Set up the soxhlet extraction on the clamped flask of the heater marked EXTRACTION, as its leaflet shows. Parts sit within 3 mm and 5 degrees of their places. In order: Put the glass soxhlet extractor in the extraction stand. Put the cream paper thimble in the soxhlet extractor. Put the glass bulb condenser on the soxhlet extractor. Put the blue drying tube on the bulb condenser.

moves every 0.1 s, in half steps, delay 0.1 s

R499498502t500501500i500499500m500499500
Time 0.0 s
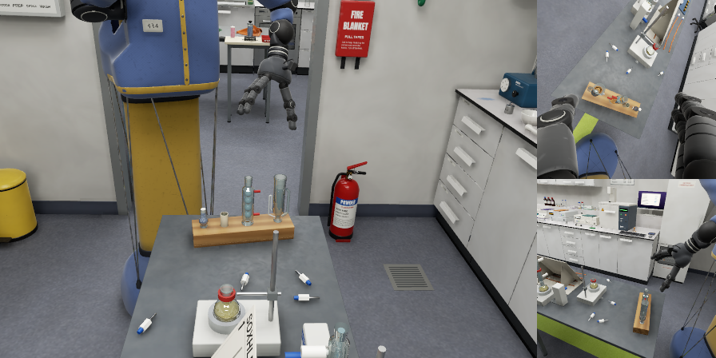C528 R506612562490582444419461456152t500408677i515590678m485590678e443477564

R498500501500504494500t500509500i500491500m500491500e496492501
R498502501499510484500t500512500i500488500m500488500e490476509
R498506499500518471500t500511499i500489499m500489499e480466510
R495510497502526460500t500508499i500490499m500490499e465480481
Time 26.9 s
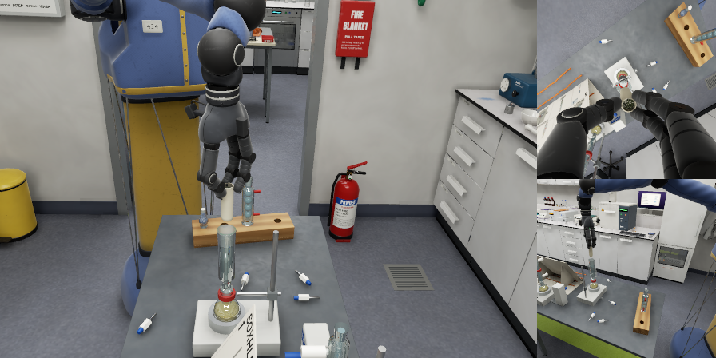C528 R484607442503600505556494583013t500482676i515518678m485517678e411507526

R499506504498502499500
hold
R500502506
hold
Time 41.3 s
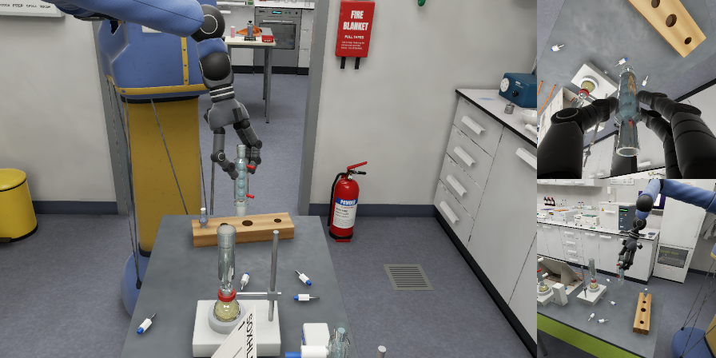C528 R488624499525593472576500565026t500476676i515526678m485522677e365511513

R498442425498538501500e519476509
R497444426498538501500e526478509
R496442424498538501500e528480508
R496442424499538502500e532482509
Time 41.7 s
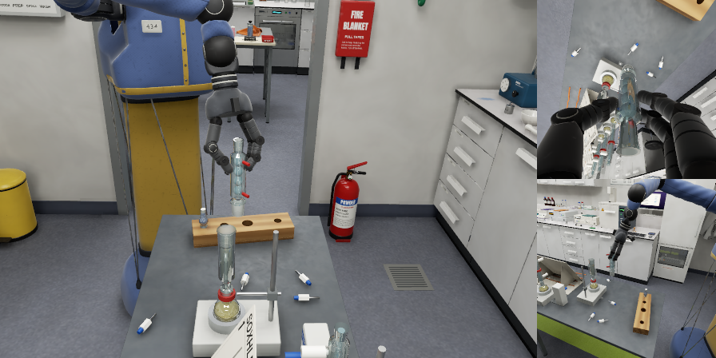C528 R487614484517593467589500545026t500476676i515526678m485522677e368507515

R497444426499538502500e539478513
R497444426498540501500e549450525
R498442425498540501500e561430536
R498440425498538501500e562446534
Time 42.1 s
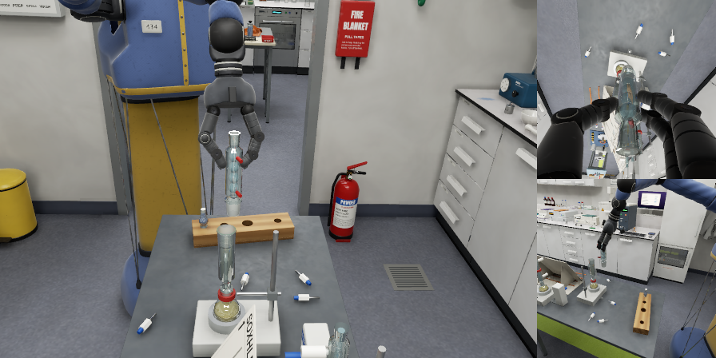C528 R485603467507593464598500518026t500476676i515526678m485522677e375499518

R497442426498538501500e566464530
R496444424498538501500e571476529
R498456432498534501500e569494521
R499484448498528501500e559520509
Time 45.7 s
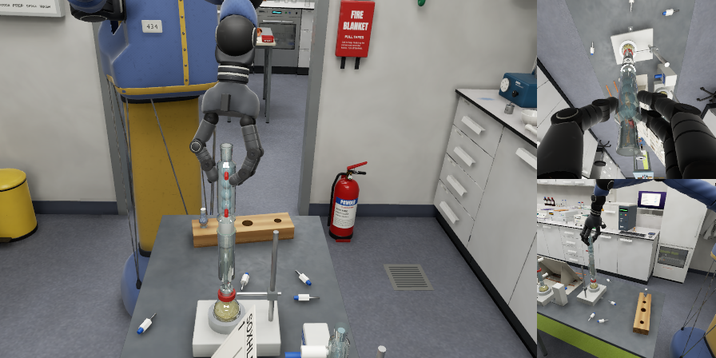C528 R483601443495594466598499482026t500476676i515526678m485522677e394496524

R501508504
R501510504
R501508504
R501508504
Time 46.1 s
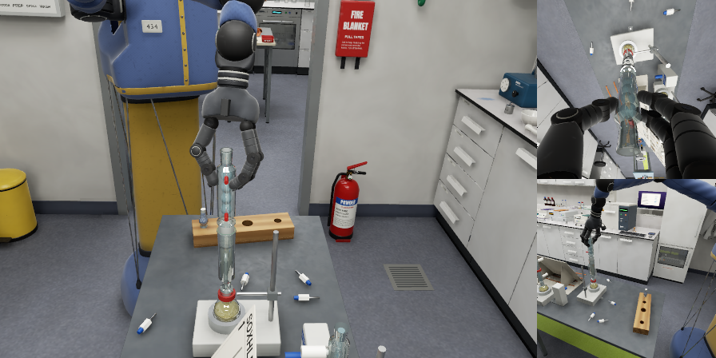C528 R483603443495594465598499482026t500476676i515526678m485522677e394497523

R501508504
R501508504
R501508504
R501508504
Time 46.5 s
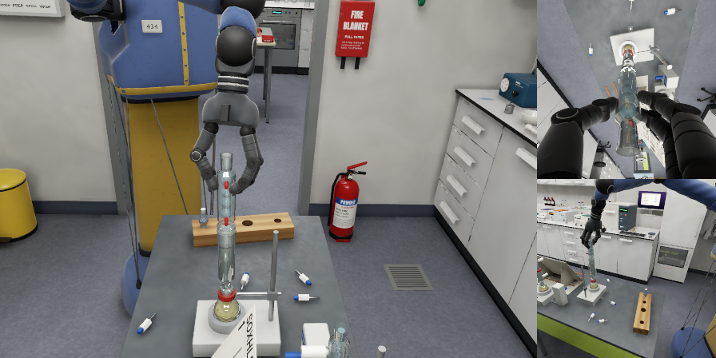C528 R483606443495594466598499482026t500476676i515526678m485522677e394499523

R501508504
R501508504
R501496504
hold
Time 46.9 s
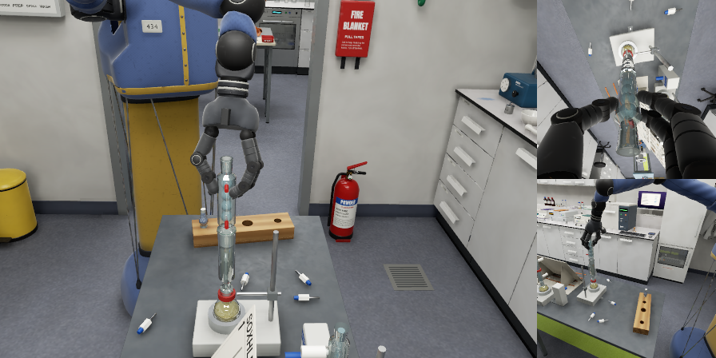C528 R483607443495594465598499482026t500476676i515526678m485522677e394500522

hold
hold
hold
hold
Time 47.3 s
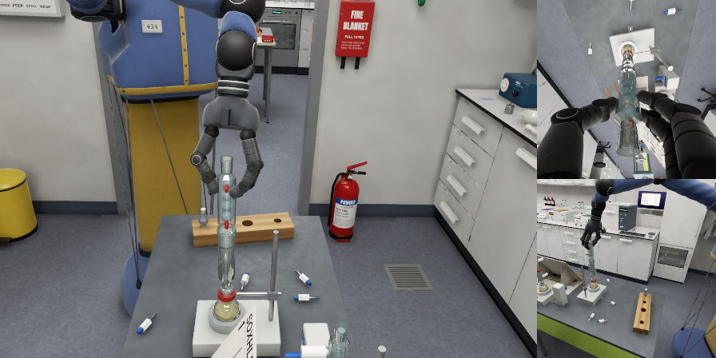C528 R483607443495594466598499482026t500476676i515526678m485522677e394500522

Rt500520492i500481494m500485494
Rt500507498i500493499m500495499
Rt500499500i500501500m500501500
Rt500498500i500502500m500502500
R499498504t500497500i500503500m500503500
Rt500497500i500504500m500504500
Rt500488500i500512499m500514500
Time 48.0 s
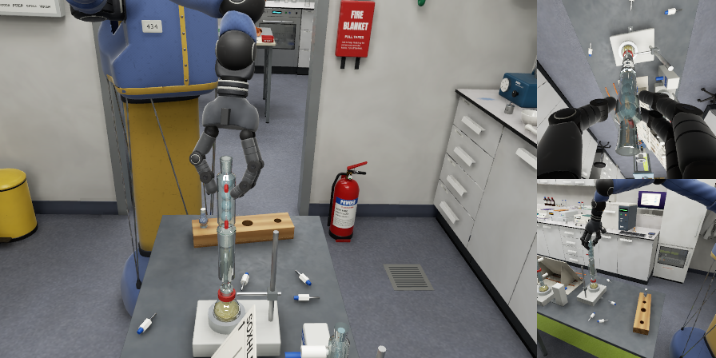C528 R483607443495594465598499482034t500471676i515530679m485526678e394500522

Rt500488500i500510499m500513500
hold
Ri500502500
R502496506
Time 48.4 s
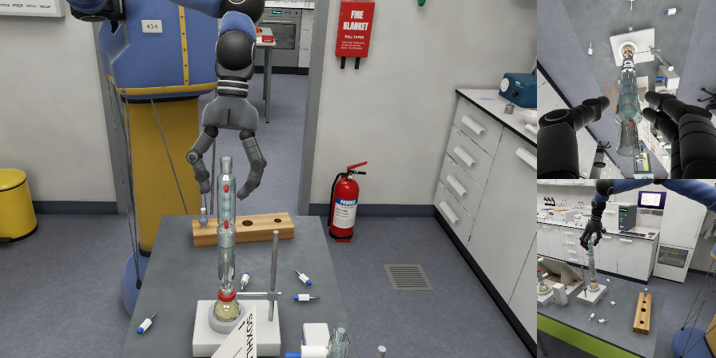C528 R483607443495594465598499482057t500460676i515540678m485539678e394500522

R504486522
R508476539
R512464561
R512464576502498499500
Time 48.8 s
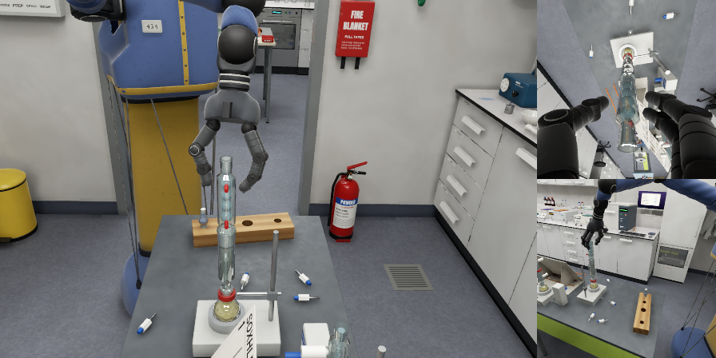C528 R484604448495594465598499482058t500459676i515540678m485539678e393498523

R501486587502494499500e475480501
R488516591500488500500e465490494
R476542589501484502500e459504487
R471556586502480501500e457514484
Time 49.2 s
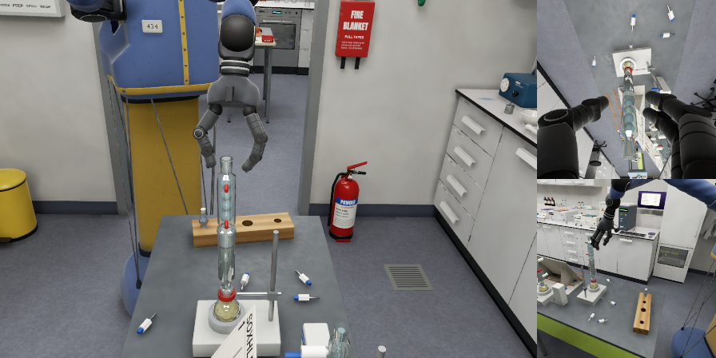C528 R483604466497593464599498488058t500459676i515540678m485539678e387492523

R469564584502480501500
R470564586502478501500
R470562586500478500500
R470562586500480500500e466524485
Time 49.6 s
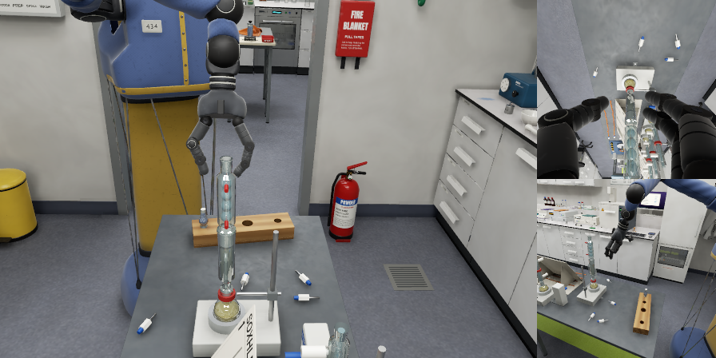C528 R477617483502593465600499504058t500459676i515540678m485539678e377495520

R469562584502480501500e473524487
R471560584502480501500e480528487
R469562584500480500500e477532486
R470562586500478500500e481534487
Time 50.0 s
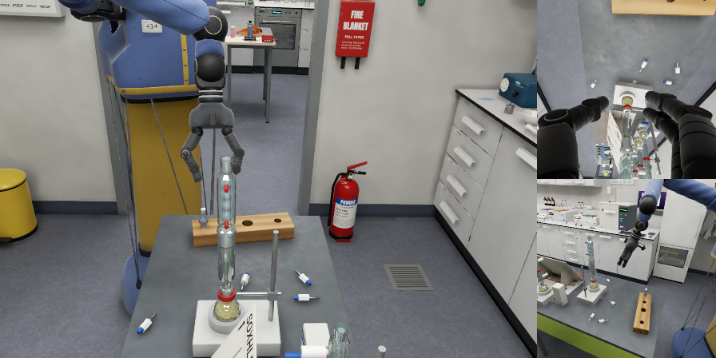C528 R470632503508593465598499520058t500459676i515540678m485539678e371500517

R469562584500478500500e483536486
R469562584502480499500e488538487
R469562584502480501500
R469562584501480502500
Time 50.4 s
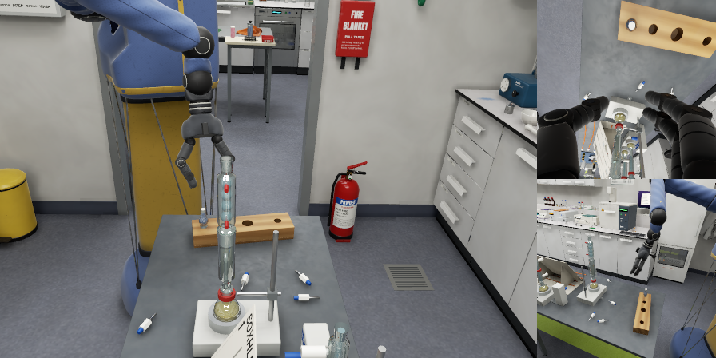C528 R463646521513593466594499535058t500459676i515540678m485539678e369507515

R469562584500480500500e498546488
R471562584500478500500e503548489
R472564581500480500500e505554488
R474564575500482500500e505560488
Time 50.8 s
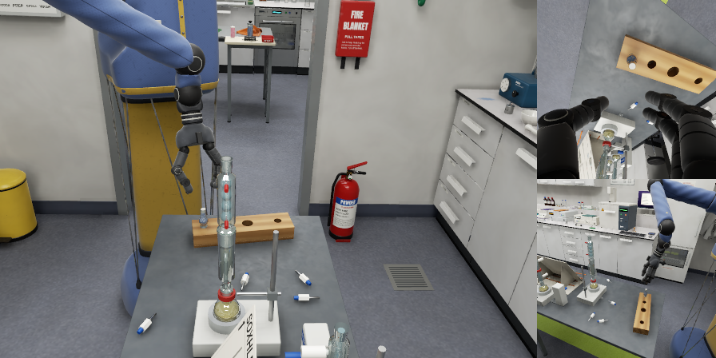C528 R458658536517593468588500547058t500459676i515540678m485539678e370514513

R483562553500486500500e505562490
R493554527500490500500e500552492
R502538508
R502522501
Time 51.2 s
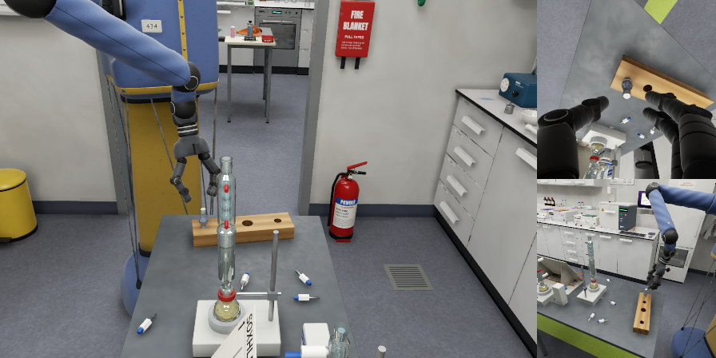C528 R455671545520593469584500555058t500459676i515540678m485539678e373525511

R502508501
R502504501
hold
hold
